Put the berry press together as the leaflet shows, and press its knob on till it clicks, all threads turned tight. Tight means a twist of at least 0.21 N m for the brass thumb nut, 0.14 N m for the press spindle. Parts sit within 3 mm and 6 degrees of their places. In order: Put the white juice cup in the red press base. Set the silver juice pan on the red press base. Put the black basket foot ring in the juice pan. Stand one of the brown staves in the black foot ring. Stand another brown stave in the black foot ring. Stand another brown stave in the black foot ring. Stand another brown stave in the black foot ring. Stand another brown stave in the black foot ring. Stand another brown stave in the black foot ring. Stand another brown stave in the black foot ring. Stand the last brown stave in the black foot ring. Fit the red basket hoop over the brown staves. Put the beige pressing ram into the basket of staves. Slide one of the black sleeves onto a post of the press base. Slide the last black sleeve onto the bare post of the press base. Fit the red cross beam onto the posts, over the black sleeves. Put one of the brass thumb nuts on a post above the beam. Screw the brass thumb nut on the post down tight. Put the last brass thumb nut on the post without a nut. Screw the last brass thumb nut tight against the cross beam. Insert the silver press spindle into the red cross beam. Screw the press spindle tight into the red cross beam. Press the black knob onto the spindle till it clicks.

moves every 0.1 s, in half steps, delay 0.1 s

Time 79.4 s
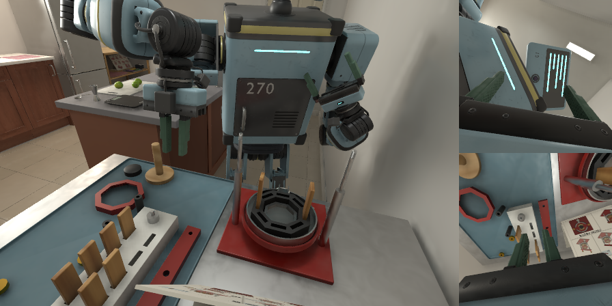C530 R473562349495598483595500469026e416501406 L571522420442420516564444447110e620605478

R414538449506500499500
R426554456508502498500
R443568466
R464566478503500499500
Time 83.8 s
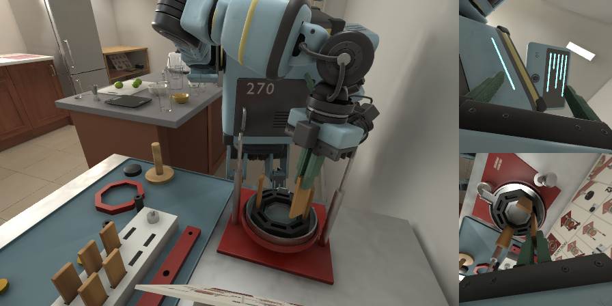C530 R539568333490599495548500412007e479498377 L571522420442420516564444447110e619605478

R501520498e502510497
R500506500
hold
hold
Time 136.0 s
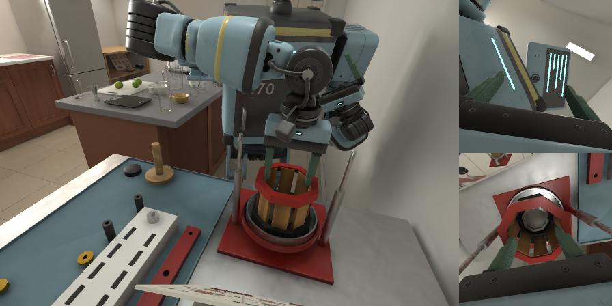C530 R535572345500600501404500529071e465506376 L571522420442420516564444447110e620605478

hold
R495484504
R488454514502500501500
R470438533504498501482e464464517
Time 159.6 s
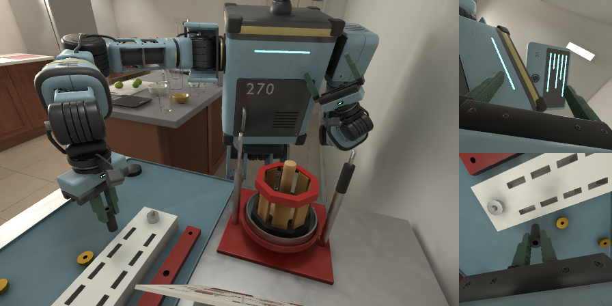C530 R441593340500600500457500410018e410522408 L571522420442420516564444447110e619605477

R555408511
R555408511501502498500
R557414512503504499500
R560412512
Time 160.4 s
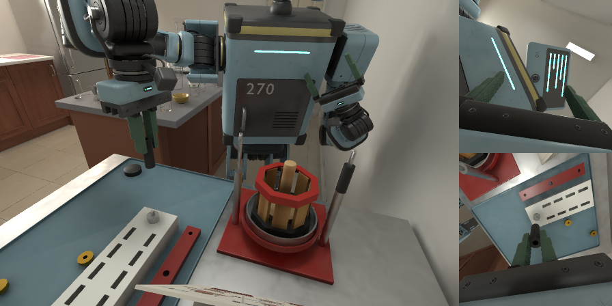C530 R466553345500600500453500412018e417506403 L571522420442420516564444447110e619605477

R573422514500502500500
R577432514502504501500
R583438513501504498500
R592452514e559462470
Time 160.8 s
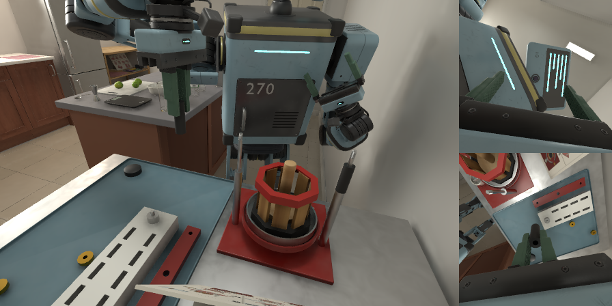C530 R483536348499600501450500413018e426497397 L571522420442420516564444447110e619605478

R596472515500502500500e561468471
R592504514e556482471
R579532513500502500500e544498474
R548542508
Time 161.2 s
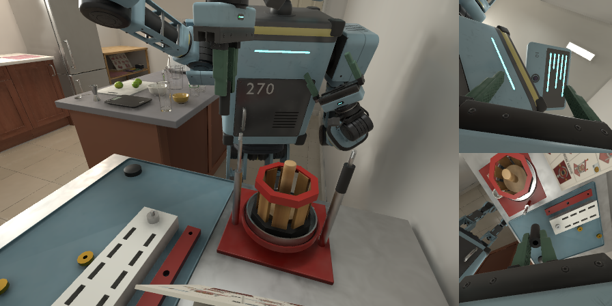C530 R501529350499600500449500414018e439491391 L571522420442420516564444447110e619605478

R517534504
R502524501
hold
hold
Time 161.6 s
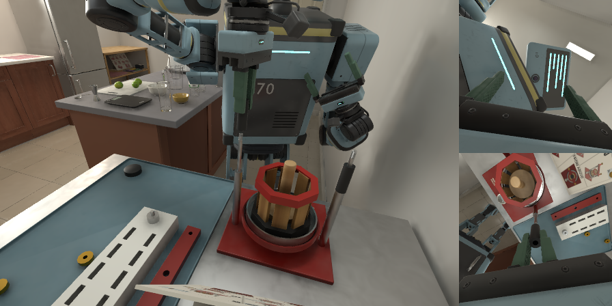C530 R509538352500600501448500414018e442493388 L571522420442420516564444447110e619605478

hold
R498508499
R498516499
R500518500
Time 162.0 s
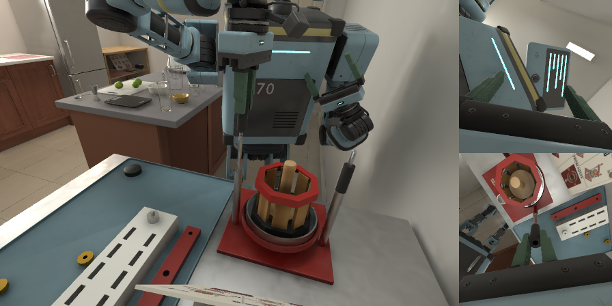C530 R509538352500600501448500414018e442493388 L571522420442420516564444447110e619605478

R500514500
R500508500
hold
hold
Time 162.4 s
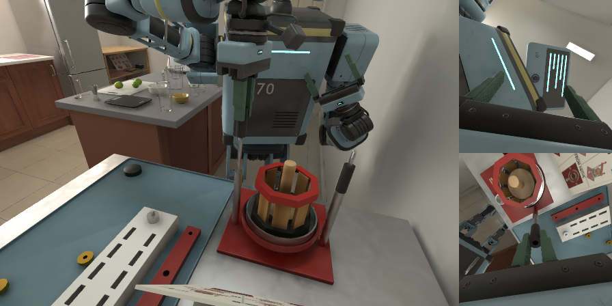C530 R509541352500600501449500414018e442495387 L571522420442420516564444447110e620605478

R500530500
R500564500
R500580500e490532493
R500578500e492528494
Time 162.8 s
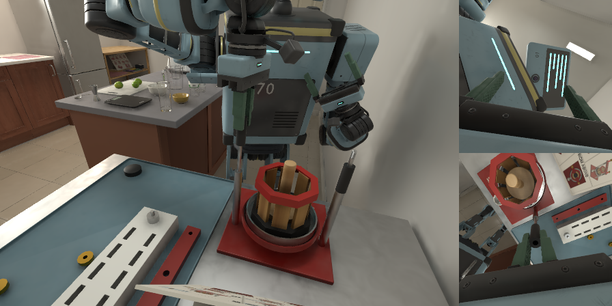C530 R509548352499600501448500414018e441498386 L571522420442420516564444447110e620605478

R500564500e495526494
R500544500e495520497
R500520500
R500504500
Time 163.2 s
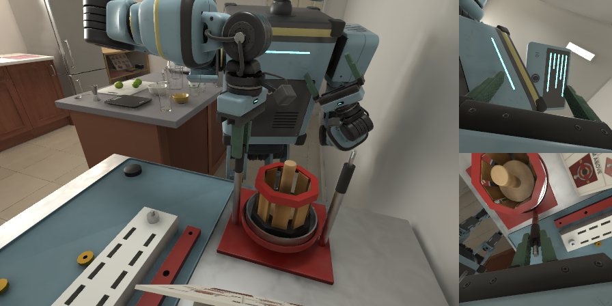C530 R509562352500600501448500414018e440504385 L571522420442420516564444447110e620605477

hold
hold
R500502500500500500516
hold
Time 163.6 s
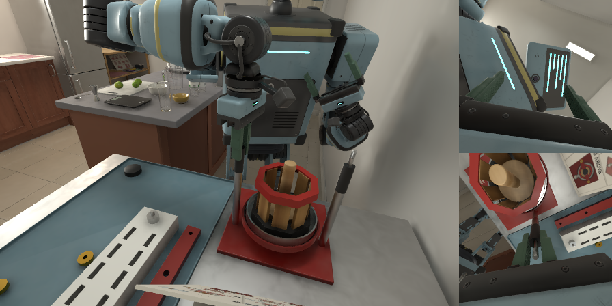C530 R509563352500600501448500414018e440504385 L571522420442420516564444447110e620605478

hold
hold
R500494500
R500466500
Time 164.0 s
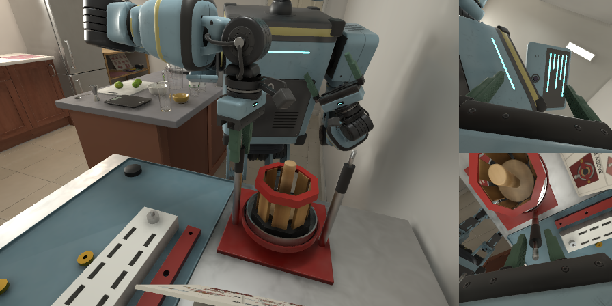C530 R509563352500600501448500414034e440504385 L571522420442420516564444447110e620605478

R496436499500496500520
R481430496500484500500
R461442493500472500500
R445464489500468500500e468492522
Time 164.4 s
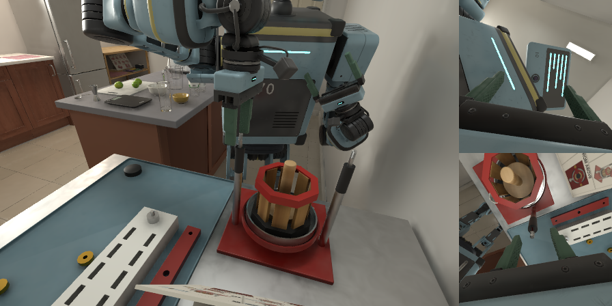C530 R507550352500600500456500410054e439500387 L571522421442420516564444447110e619605477

R437482486500464500500e464500524
R436500483502464501500
R438510482500464500500
R439524480500464500500
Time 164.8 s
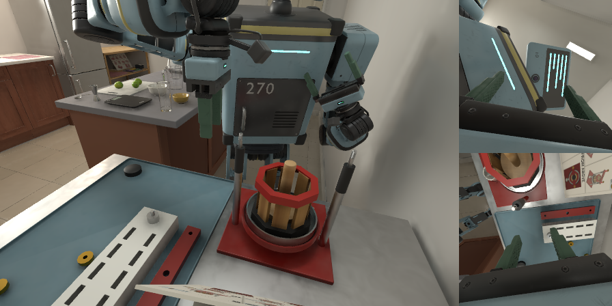C530 R493547348500600501481501402054e432500392 L571522421442420516564444447110e620605478

R440528481500464500500
R443534480500462500500
R448538481499462502500
R449540479499464502500e478518514
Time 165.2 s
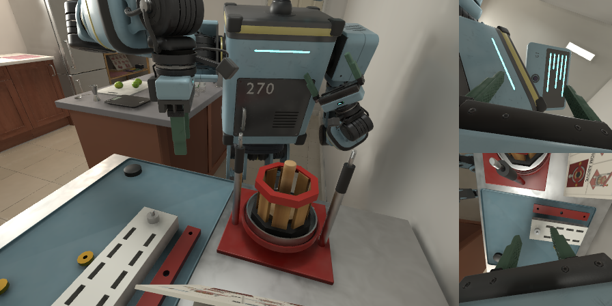C530 R480554344500600501510501400054e425506395 L571522420442420516564444447110e619605478

R450540481500464500500e481516514
R450542481500464500500e482520512
R452542482500464500500
R452548482500464500500
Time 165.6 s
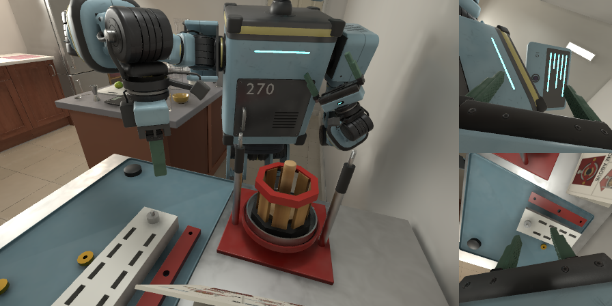C530 R470562340500600501533501406054e420510398 L571522420442420516564444447110e620605477

R455546481499464502500
R454548483499462502500
R456550482500462500500
R460552485500464500500
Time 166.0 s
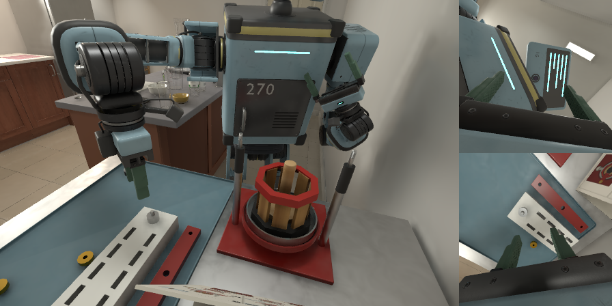C530 R459574336499600501561501421054e418516400 L571522420442420516564444447110e620605477

R464554485500464500500
R467558487500468500500e499516502
R475560490498474499500
R487552494498484499500
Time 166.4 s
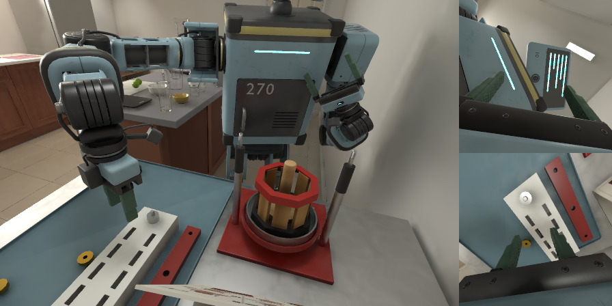C530 R451586333500600501579501439054e417521400 L571522420442420516564444447110e620605478

R494544498499494502500
R500522500499498502500
hold
hold
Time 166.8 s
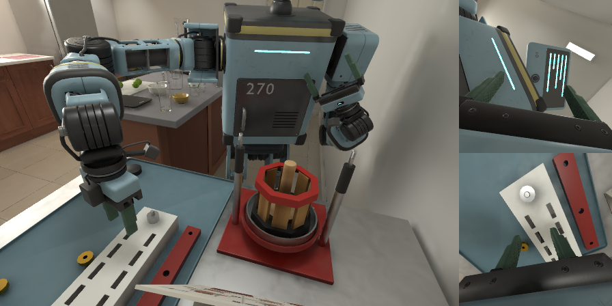C530 R450594332499600501582501443054e417524400 L571522420442420516564444447110e620605478

hold
B500499501
B498496510
B494490526
B491484543
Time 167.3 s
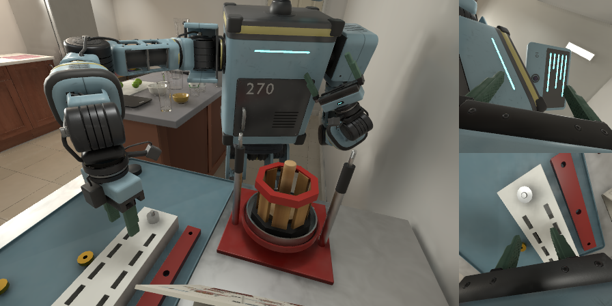C530 R452594331499600501584501445054e417524399 L571523421442420514565444449110e619605479

B489479555
B488477560
B488477558
B490481548
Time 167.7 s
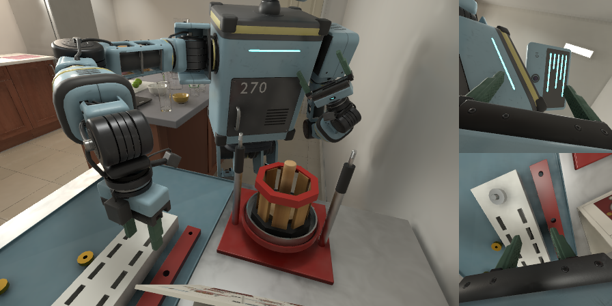C530 R466594322499600501592501460054e420524384 L568522431440420504572444460110e607605494

B493487535
R501500498 B497494516
hold
hold
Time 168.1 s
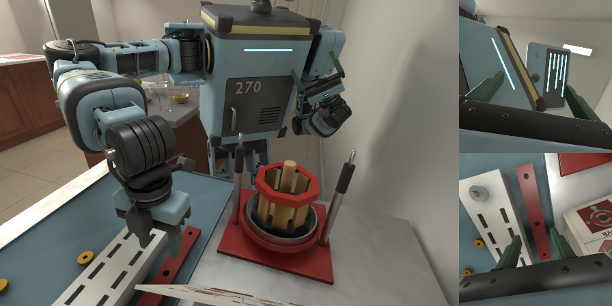C530 R473594318499600500595501468054e423524374 L565522436440420499576444467110e597605504

hold
hold
hold
hold
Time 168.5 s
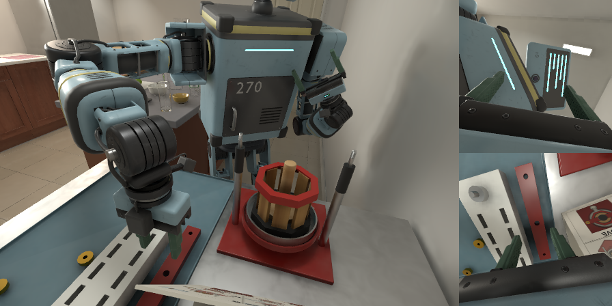C530 R473594318499600500595501468054e423524374 L566522436440420499575444466110e597605504

hold
R504524498
R506546495
R503550495
R501540498
